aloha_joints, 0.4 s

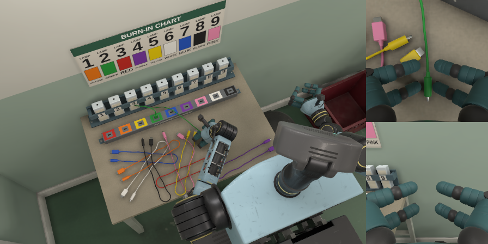R joints -53 41 12 124 83 20 46, 420 -367 976, 100 0 -9, 0 -100 0, 23, tips 19 -20 109, 19 20 109, -19 19 109, -19 -19 109. L joints 7 -3 -43 90 -24 -86 157, 439 32 804, 43 19 -88, 41 -91 0, 17, tips 19 17 109, 19 -16 109, -19 -16 109, -19 16 109. Torso joints 771. Base. Camera -39 297 2125, 39 -14 -91, -37 -93 -1
[0.117, -0.059, -0.754, 1.563, -0.411, -1.500, 2.742, 0.15, 0.019, 0.017, 0.109, 0.019, -0.016, 0.109, -0.019, -0.016, 0.109, -0.019, 0.016, 0.109, -0.928, 0.716, 0.212, 2.167, 1.442, 0.347, 0.805, 0.20, 0.019, -0.020, 0.109, 0.019, 0.020, 0.109, -0.019, 0.019, 0.109, -0.019, -0.019, 0.109, 0.771, 0.000, 0.000, 0.000]

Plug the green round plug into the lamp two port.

[0.112, -0.063, -0.750, 1.550, -0.420, -1.485, 2.742, 0.09, 0.019, 0.012, 0.109, 0.019, -0.011, 0.109, -0.019, -0.012, 0.109, -0.019, 0.012, 0.109, -0.927, 0.716, 0.212, 2.167, 1.443, 0.346, 0.804, 0.21, 0.019, -0.020, 0.109, 0.019, 0.019, 0.109, -0.019, 0.020, 0.109, -0.019, -0.020, 0.109, 0.771, 0.000, 0.000, 0.000]
